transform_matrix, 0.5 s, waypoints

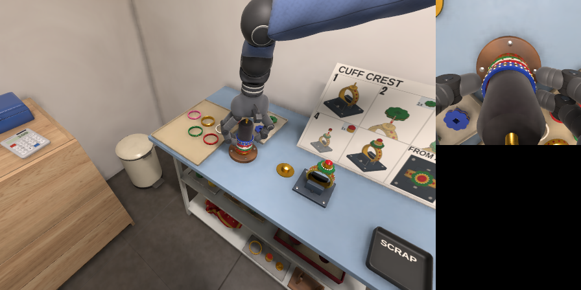R 630 70 71, -1 1 -100, -37 93 1, 60, tips 0 -43 170, 15 40 167, -15 40 170. Camera 134 20 532, 68 20 -71, 28 -96 0
matrix: -0.928 -0.372 -0.007 0.630 -0.372 0.928 0.009 0.070 0.003 0.011 -1.000 0.071; gripper: 0.060; thumb: 0.000 -0.043 0.170; index: 0.015 0.040 0.167; middle: -0.015 0.040 0.170

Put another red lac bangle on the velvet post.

matrix: -0.905 -0.425 -0.003 0.631 -0.425 0.905 0.012 0.081 -0.002 0.012 -1.000 0.178; gripper: 0.057; thumb: 0.000 -0.040 0.165; middle: -0.015 0.039 0.167
